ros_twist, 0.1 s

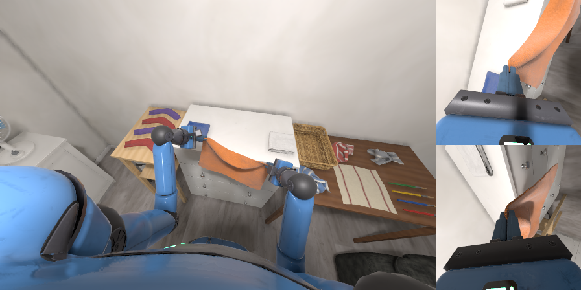R 473 -146 552, 68 21 -70, -73 13 -67, 6. L 541 176 591, 62 -44 -65, -75 -11 -65, 2. Base. Head 11 52. Camera 104 15 1117, 61 12 -78, 20 -98 0

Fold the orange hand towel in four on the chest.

right_twist: {linear: {x: 0.131, y: -0.035, z: 0.088}, angular: {x: -0.30, y: -0.04, z: 0.08}}
right_gripper: {position: 0.000}
left_twist: {linear: {x: -0.007, y: 0.017, z: 0.006}, angular: {x: -0.02, y: -0.16, z: -0.31}}
left_gripper: {position: 0.000}
cmd_vel: {linear: {x: 0.000, y: 0.000}, angular: {z: 0.00}}
head: {pan: 0.00, tilt: 0.00}
